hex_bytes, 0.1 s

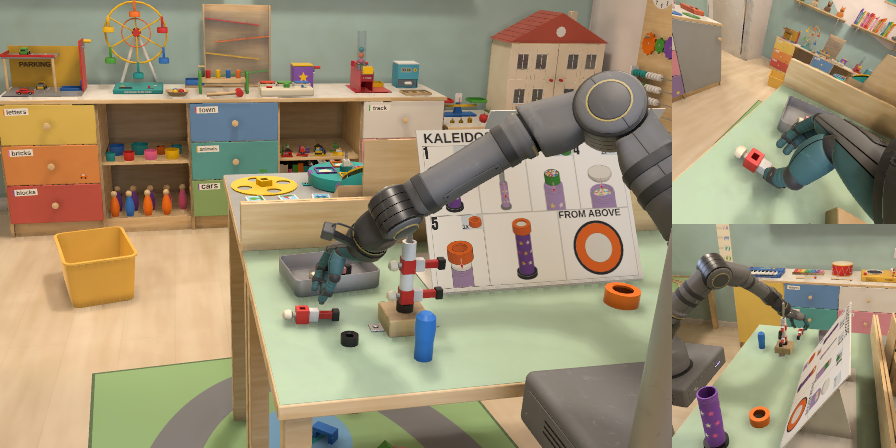R -9 493 1061, -39 92 -7, -18 0 98, 31, tips 13 18 104, 18 61 106, 3 61 106. Base. Camera 547, 1 34 94, 100 -3 0

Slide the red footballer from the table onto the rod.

8248058437F97FF80C9F6800800800800800800800800800800800800
